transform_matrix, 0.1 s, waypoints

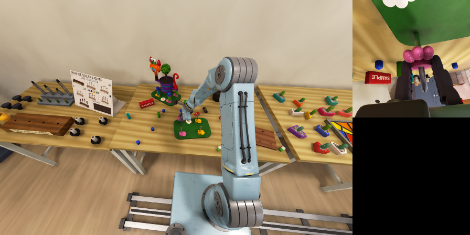R 532 216 68, -8 51 -86, -99 -17 -1, 26. Base. Camera 16 192 692, 63 6 -78, 10 -100 0
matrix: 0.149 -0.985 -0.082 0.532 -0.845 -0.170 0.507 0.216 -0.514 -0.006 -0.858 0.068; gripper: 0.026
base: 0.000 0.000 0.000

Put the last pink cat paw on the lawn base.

matrix: 0.156 -0.984 -0.084 0.531 -0.848 -0.177 0.499 0.215 -0.506 -0.006 -0.863 0.033; gripper: 0.016
base: 0.000 -0.001 0.000
